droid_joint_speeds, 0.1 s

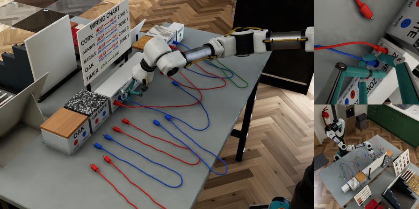R joints 76 9 -76 70 46 -82 62, 805 17 47, 47 -2 -88, 88 -4 47, 24, tips 0 37 173, 6 -6 197, -9 -6 197. Torso joints 330. Base. Camera 284 1056 936, 27 -73 -62, -94 -35 0

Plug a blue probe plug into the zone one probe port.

[0.00, -0.01, 0.00, -0.02, 0.00, 0.00, -0.01, 0.85, 0.000, 0.000, 0.000, 0.010, 0.022, 0.001, 0.000, 0.000, 0.000, 0.000, 0.000, 0.000, 0.00]
